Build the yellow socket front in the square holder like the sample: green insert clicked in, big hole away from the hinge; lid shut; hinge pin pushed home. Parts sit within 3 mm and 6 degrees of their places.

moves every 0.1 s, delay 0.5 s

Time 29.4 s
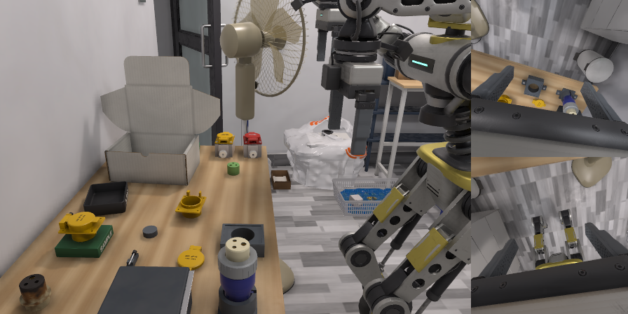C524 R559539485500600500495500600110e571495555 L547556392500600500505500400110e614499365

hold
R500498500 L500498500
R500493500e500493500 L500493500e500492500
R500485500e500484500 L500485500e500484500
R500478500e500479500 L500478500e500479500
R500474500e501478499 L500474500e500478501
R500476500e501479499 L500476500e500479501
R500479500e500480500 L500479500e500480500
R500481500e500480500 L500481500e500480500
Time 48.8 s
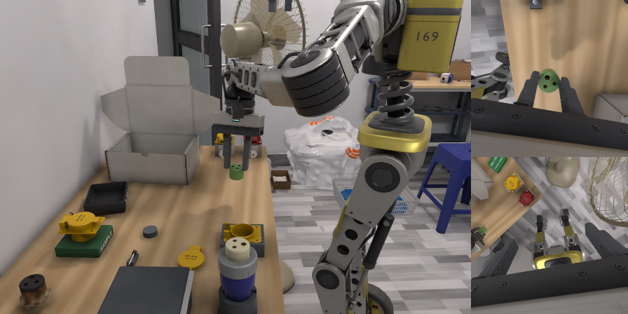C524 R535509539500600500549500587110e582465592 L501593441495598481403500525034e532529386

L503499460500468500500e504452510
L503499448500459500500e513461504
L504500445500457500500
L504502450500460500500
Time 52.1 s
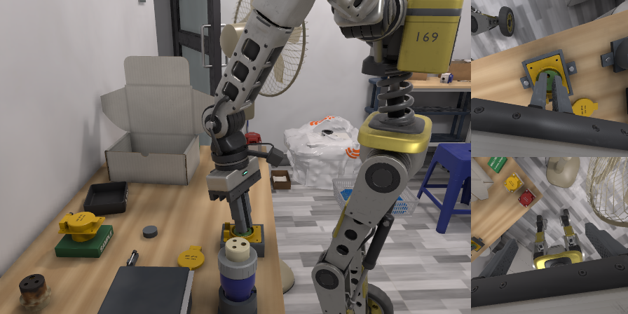C524 R535509539500600500549500587110e582465592 L505604397517598489447500416000e528487388

L499503501507500510500
L499506501504500506500
L499509500
L500510500
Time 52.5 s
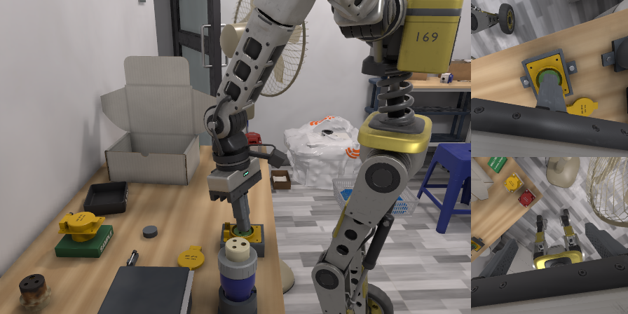C524 R535509539500600500549500587110e582465592 L505604397510599494446500416000e529485388

L500513500
L500514500
hold
hold
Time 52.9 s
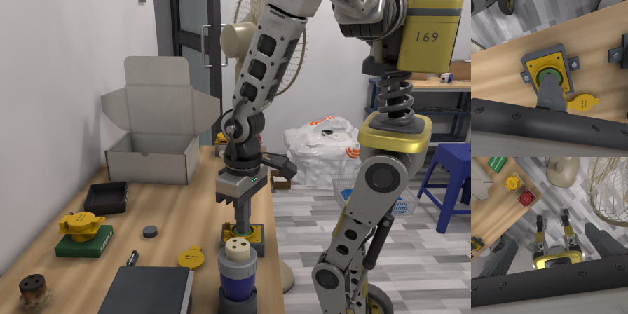C524 R535508539500600500549500587110e582465592 L504605398500600500447500415000e530483388

L500506499
L500499499
L500496500
L500494500500501500500
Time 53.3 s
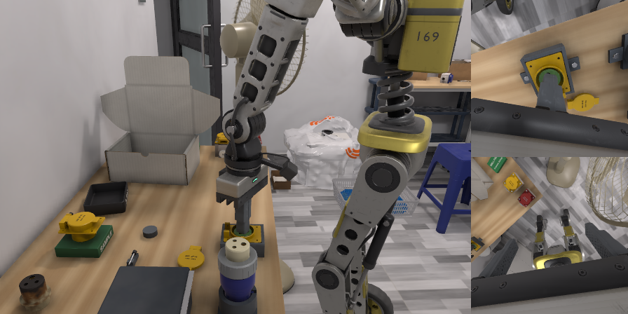C524 R535509539500600500549500587110e582465592 L504605398500600499446499416000e530484388

L499492498500503500500
L497490494500507500500
L492489487500514500500
L487490480500523500540
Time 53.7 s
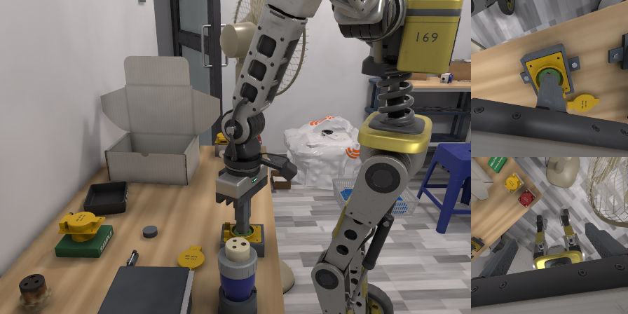C524 R534509539500600500549500587110e582466592 L504605398500600500446500416000e530483388

L480493476500532500540
L474497476500539500540
L468503483500543500540
L465509492500543500533
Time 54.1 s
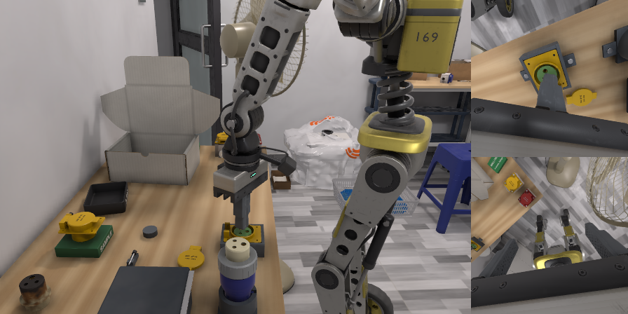C524 R535509539500600500549500587110e582465592 L503601395500600500437500422000e533480388

L467514499500539500500
L473516503499533500500
L481515504499524501500
L488511503500515501500
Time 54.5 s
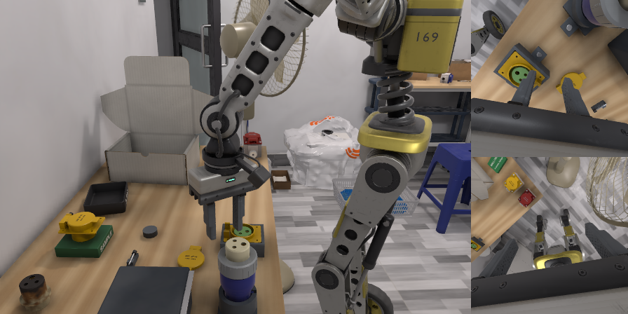C524 R535509539500600500549500587110e582465592 L494599386500600500410500457058e536484385

L495506501500507500500
hold
hold
L500500500500500501500
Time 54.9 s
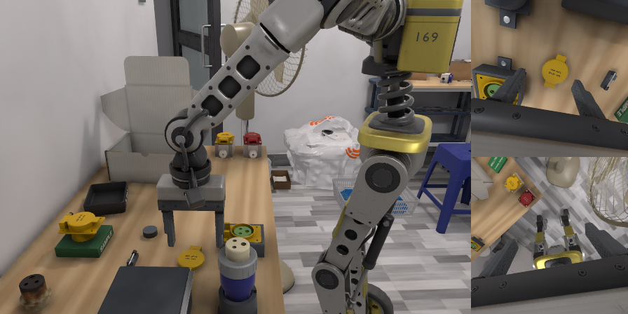C524 R535509539500600500549500587110e582465592 L481605386501600500401501512077e532500383

hold
hold
L501503499
L501508499
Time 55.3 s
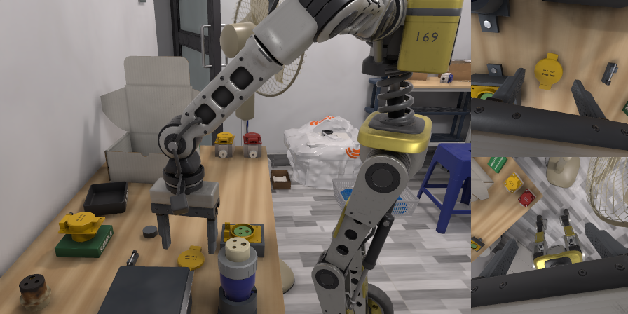C524 R535509539500600500549500587110e582465592 L479607387501600500402501519077e531502383

L501513499
L501516499
L501512499
L500507500
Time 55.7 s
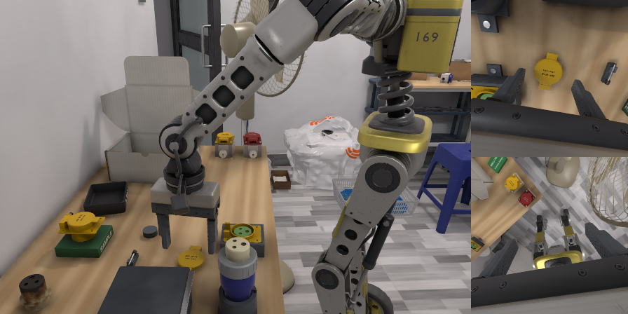C524 R535509539500600500549500587110e582465592 L479607386500600500402500519077e531502383

hold
L500501500
L500500500500500500469
hold
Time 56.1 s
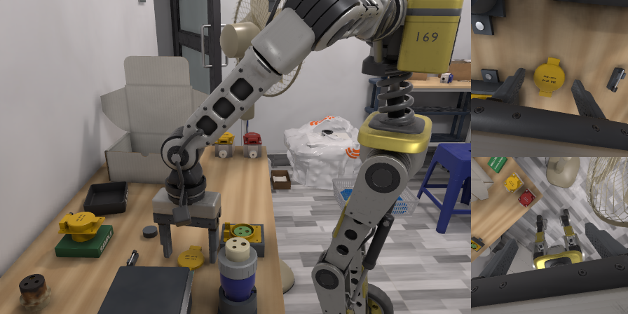C524 R535509539500600500549500587110e582465592 L480613386500600500402500519077e530506384

hold
hold
hold
L500500500500500500494
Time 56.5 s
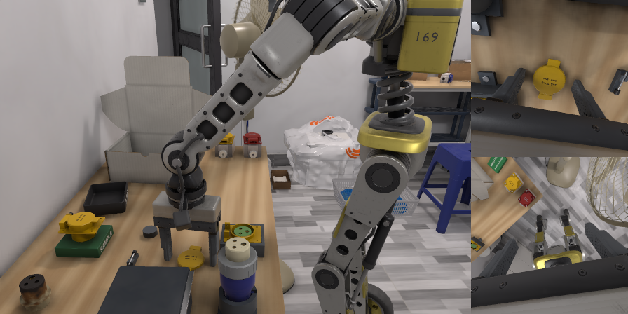C524 R535509539500600500549500587110e582465592 L480614386500600500402500519075e530506384

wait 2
L500499500
L500497500
L500493500500498500500
L500489500500494500500
L500483500500487501500
L500478500500479502500
L503475501499471503500
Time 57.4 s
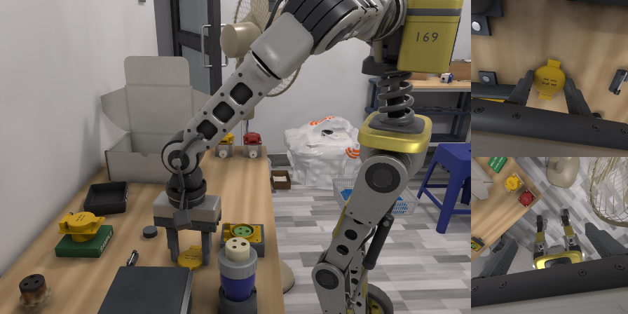C524 R535509539500600500549500587110e582465592 L480613386500600500402500519050e530506384

L507476504499464503500
L514481507499460503500
L520487509498459503500
L525493512498459503500e500473508
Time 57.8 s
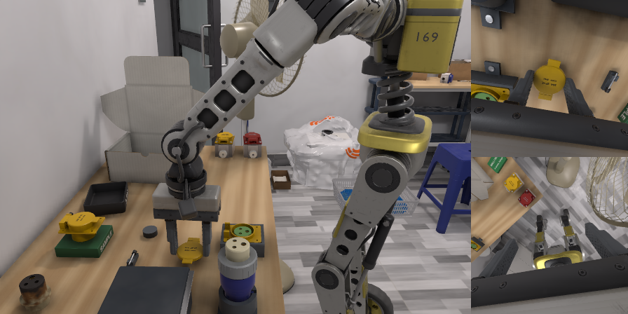C524 R535509539500600500549500587110e582465592 L480606386498600500400498500050e532500383

L529497514498459502500e497477509
L531501514497460501500e496485508
L530502514497460501500
L526503512497463501500
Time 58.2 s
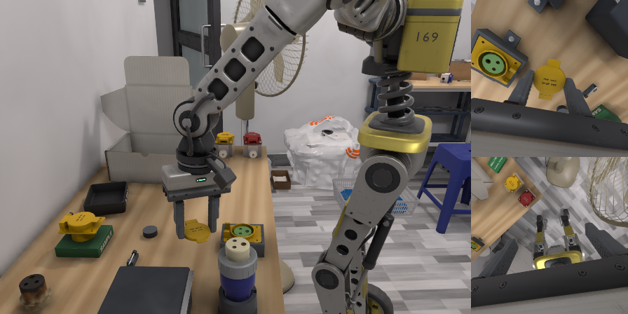C524 R535509539500600500549500587110e582465592 L484598388495600496411494454050e534491383

L521504510497468501500
L514506506498477500500
L507505503499485500500
L503504501500492500500
